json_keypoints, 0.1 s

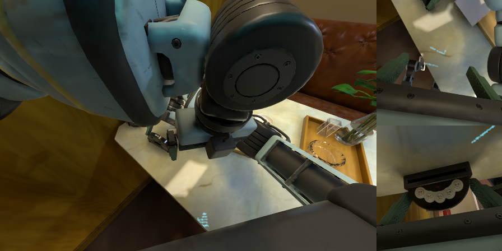R 532 37 43, -54 50 -67, -68 -74 0, 110. L 359 -72 208, 16 7 -98, 2 -100 -7, 110. Base. Head -12 49. Camera 225 -16 452, 65 -13 -75, -20 -98 0
{"right": {"points": [597.4, -23.2, 123.3, 576.1, 84.9, 42.7, 488.2, -11.0, 42.3]}, "left": {"points": [339.2, -80.1, 326.5, 360.1, -136.4, 203.9, 357.7, -6.7, 213.0]}, "base": [0.0, 0.0, 0.000], "head": [-0.201, 0.849]}

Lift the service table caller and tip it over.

{"right": {"points": [603.8, -29.8, 133.1, 582.6, 78.3, 52.6, 494.7, -17.5, 52.0]}, "base": [0.0, -0.1, 0.000]}
